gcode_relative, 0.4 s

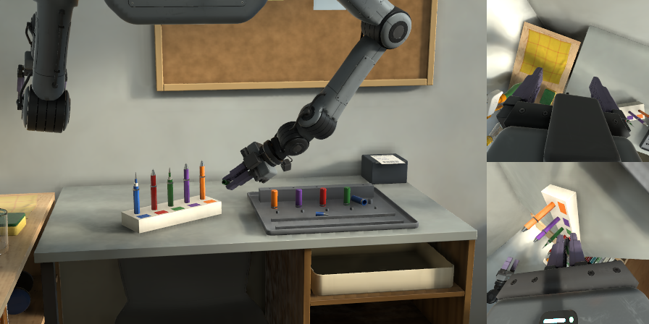R 305 -125 108, 30 74 -60, -60 -34 -72, 12. L 466 368 326, 40 19 -90, 17 -98 -12, 94. Base. Camera -1459 81 579, 96 -13 -23, -14 -99 0

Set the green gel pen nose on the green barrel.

T1 G91 G1 X-5.7 Y54.8 Z22.4 A-7.4 B-35.1 C15.5 S7.8
